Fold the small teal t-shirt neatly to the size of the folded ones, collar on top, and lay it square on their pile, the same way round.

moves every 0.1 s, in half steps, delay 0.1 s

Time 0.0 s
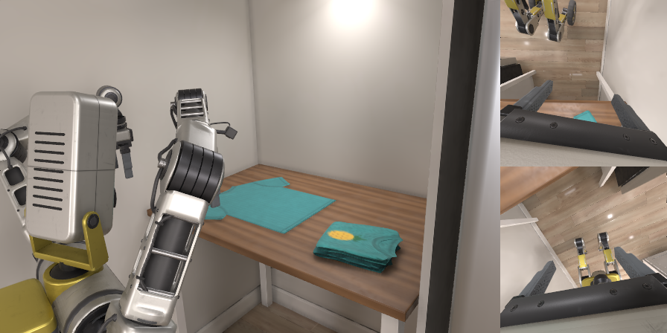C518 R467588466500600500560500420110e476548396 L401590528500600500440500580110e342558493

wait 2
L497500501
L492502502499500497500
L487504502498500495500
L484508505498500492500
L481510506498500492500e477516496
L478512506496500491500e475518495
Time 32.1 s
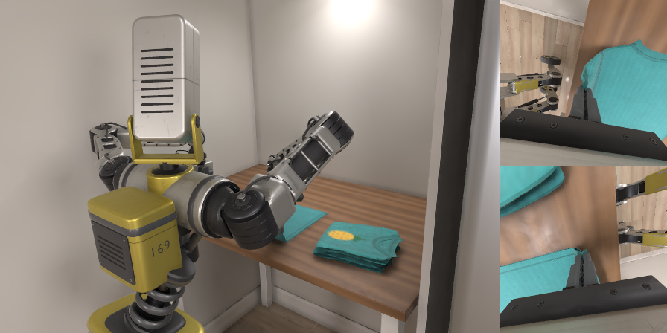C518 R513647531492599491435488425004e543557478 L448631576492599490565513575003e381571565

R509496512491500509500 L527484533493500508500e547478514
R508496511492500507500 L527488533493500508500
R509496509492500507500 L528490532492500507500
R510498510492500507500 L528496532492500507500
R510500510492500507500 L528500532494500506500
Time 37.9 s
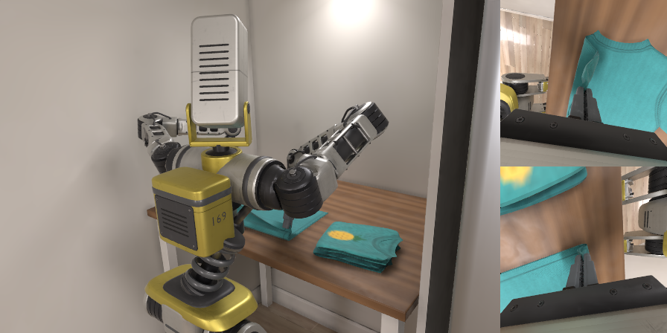C518 R520647539478594474439466429004e571557506 L466631597478594474561534571003e408571596

hold
hold
hold
R500502500495500504500 L507508508496500503500
R502504501491500509500 L513516514493500505500
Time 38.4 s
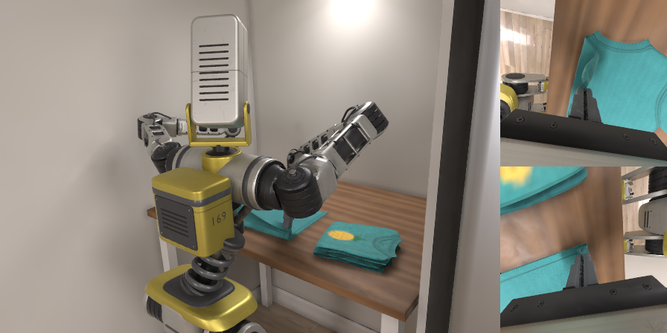C518 R520647539476593472439463430004e572558506 L466633598477593472561536571003e409571596

R503506504487500511500 L515522518492500507500
R501504503487500511500 L515522515493500508500
R501504503490500510500 L515522515492500507500
R504504502490500510500 L513522514492500507500
R503504504487500511500 L512524516492500507500
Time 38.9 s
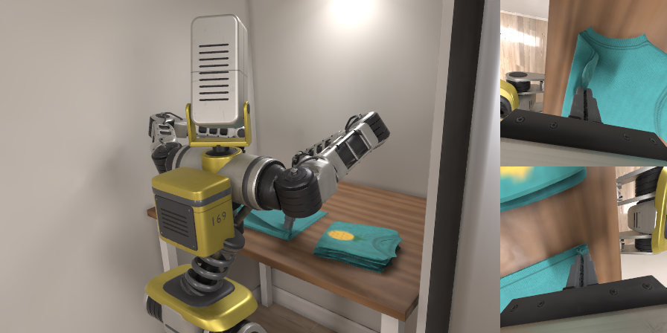C518 R520648540468587463443451434004e573565507 L470638602471589466558545568003e419573600

R503506504487500511500 L512524516493500508500
R503506504488500509500 L511526513494500506500
R503504504490500510500 L512526511494500506500
R503504504490500510500 L510524510493500505500
R504506502488498509500 L509522509493500505500
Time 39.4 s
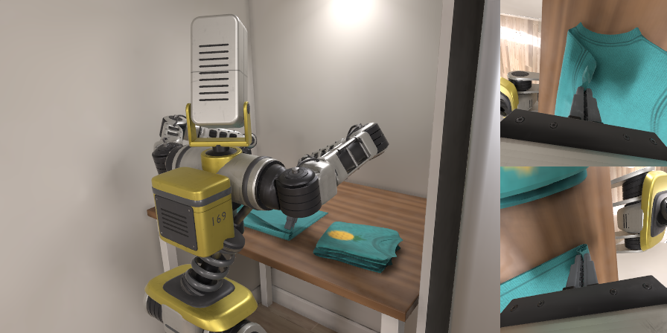C518 R521649541460579454448439440004e573573509 L473645605466585460555553565003e428576602

R504504502491498509500 L507520508495500504500
R503504504493500505500 L505516507
R503504504493500505500 L503514506499500502500
R502504501493500505500 L504514505496500503500
R502504501494500506500 L504514505
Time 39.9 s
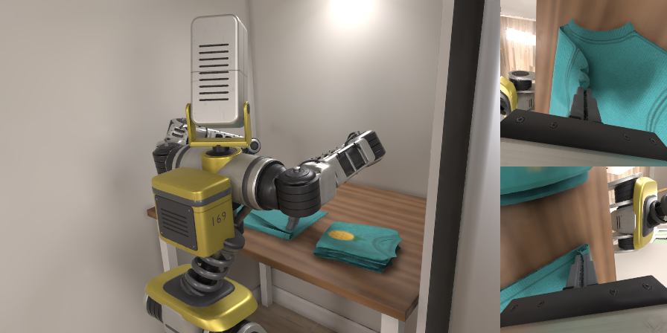C518 R522650541456573448453431445003e572578511 L475649607464583457554556563003e433579603

R502504501495500504500 L503510504499500502500
R500502500496500503500 L502506501499500502500
hold
hold
hold
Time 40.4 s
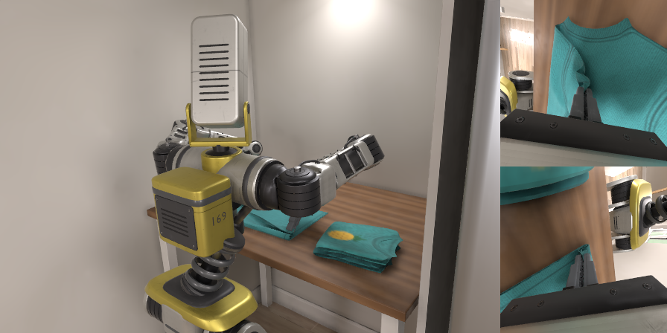C518 R522651541454571446454429446003e572580511 L475651608463582456553557562003e435580603

R500500500505500496510 L496500498504500497510e489492499
R502500501511500492514 L496500495508500493514e480484498
R502498501513500489500 L497500496509500491500
R501500503513500489503 L500500500509500491503
R503502506514500487500 L504502505510500490500
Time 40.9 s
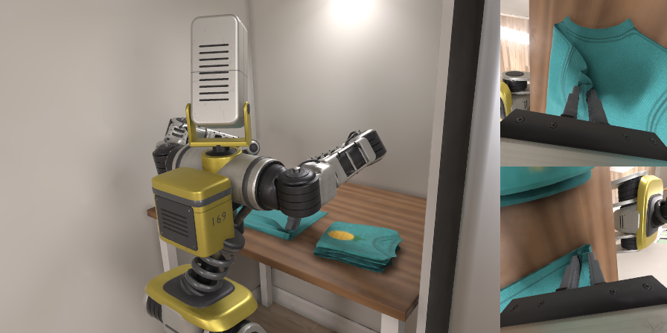C518 R522651542460579454449439440020e573575510 L475651607468587463557549566020e430577603

R507502508518500485503e498464495 L507502508513500489503
R510502510519500483500 L509502512514500487500
R510504510519500483503 L513502514515500485503
R511504513518500485500 L514502517517500486500
R513502514518500485500 L515502518516500488500
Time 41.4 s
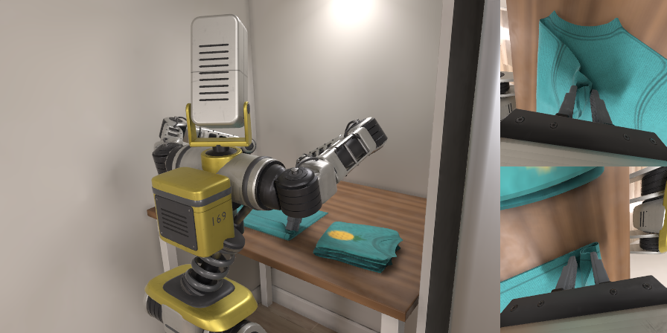C518 R525652545473591468441459431026e572567509 L478652611479595476562532572026e425576602

R513502514517500486500 L515502518513500489500
R512500516516500488500 L515502515510500490500
R514500517513500489500 L515500518510500490500
R515502518513500489500 L515500518509500491503
R517502519513500489500 L516500520511500492500
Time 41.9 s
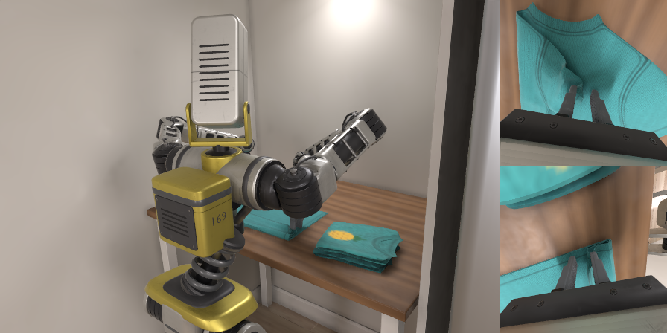C518 R528652549483596480437474427026e571561508 L481652615487598484564520574029e423576601

R516500520513500489500 L518500521512500491500
R518500521513500489500 L520500522510500490500
R518500521513500489500 L520498522509500491500
R521496523510500490500 L522494526508500493500
R525488525507500492500 L526488528507500495500
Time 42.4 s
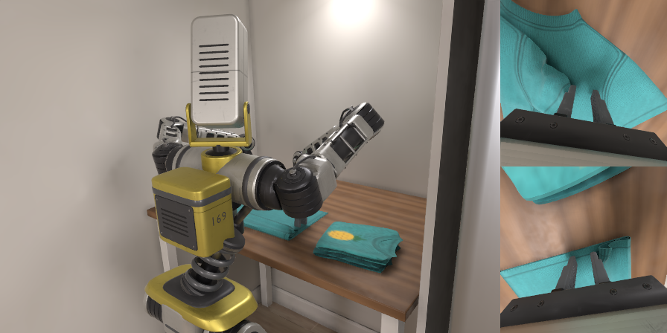C518 R533652555493599492435489424026e569558508 L487651621495600494565508576029e424576602

R526478528506500494500 L527480529505500496500e526486503
R528470532507500495500 L530472533504500497503
R529468534507500495500e495484497 L531468535505500496500
R529468534506500494500 L534470534505500496500
R527476533506500494500 L532476533505500496500
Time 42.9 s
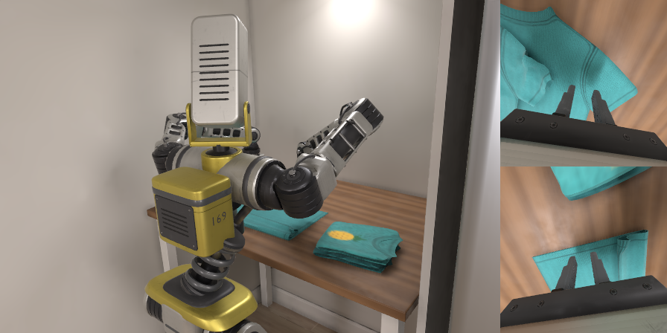C518 R541644563498600497435497424026e568555507 L495644630498600498565503576032e432573602

R528484532506500497500 L530484533505500496500
R526492528504500497500 L528492532
R524496527 L526498528
R522500526 L525502525
R522502526 L525502525
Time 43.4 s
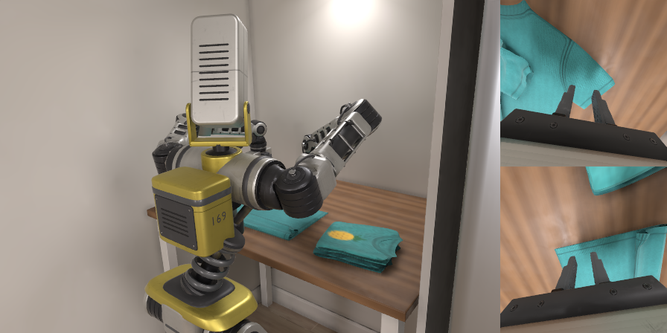C518 R548642571500600500435500424026e568557509 L502642638500600500565500576032e441574603

R520504525 L524502527
R520504525 L522504526
R521504523 L521506523
R518506521 L521506521
R511504513 L513504514
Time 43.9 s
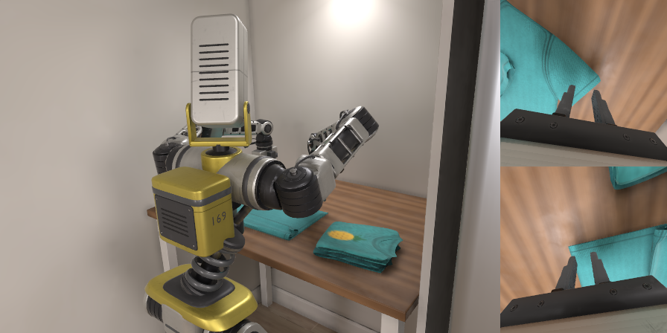C518 R553643578500600500435500424026e567562512 L508643645500600500565500576032e452578602

hold
hold
hold
R502514501 L501512503
R503526504 L501524503
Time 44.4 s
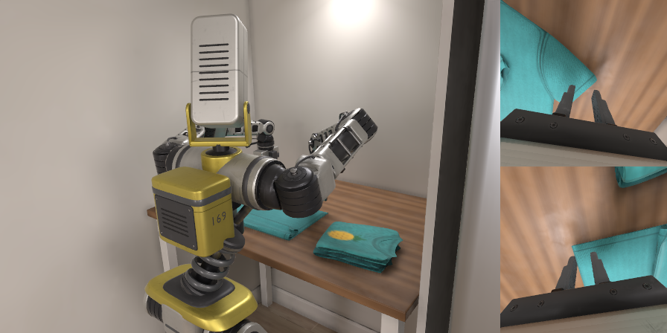C518 R554644578500600500435500424026e567563512 L509644646500600500565500576032e453578601

R502530505 L501530503
R503526504 L498526504
R501524503 L498524504
R501522503 L501522503
R501518503 L502518501e509504500
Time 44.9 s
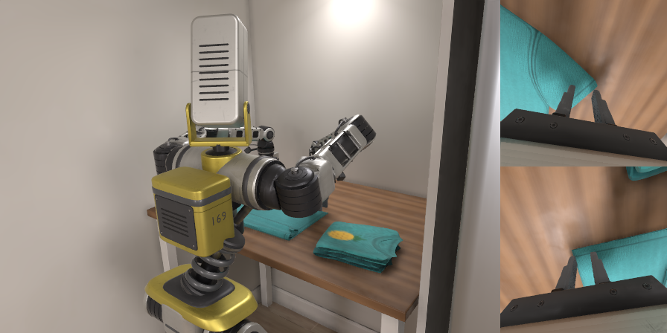C518 R554652579500600500435500424026e566568514 L509652647500600500565500576032e454582601

R502514501 L499514502
R500512500 L500512500
R500512500 L500512500
R500510500 L500510500
R500508500 L500508500
